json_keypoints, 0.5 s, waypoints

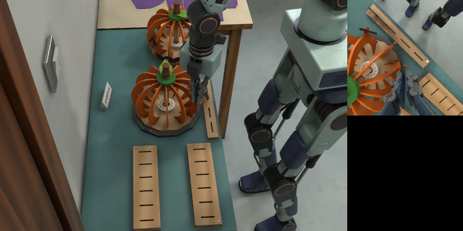R 404 78 938, 0 0 -100, -79 62 0, 3. Base. Camera 641 892 1848, -13 -63 -76, -98 19 1
{"arm": {"points": [404.5, 78.7, 1058.1, 413.1, 71.1, 938.1, 395.0, 85.2, 938.1]}, "base": [0.0, 0.0, 0.000]}

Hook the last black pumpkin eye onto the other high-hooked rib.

{"arm": {"points": [404.1, 78.9, 1054.0, 410.2, 71.4, 933.9, 394.5, 83.7, 934.0]}, "base": [0.1, 0.0, 0.000]}
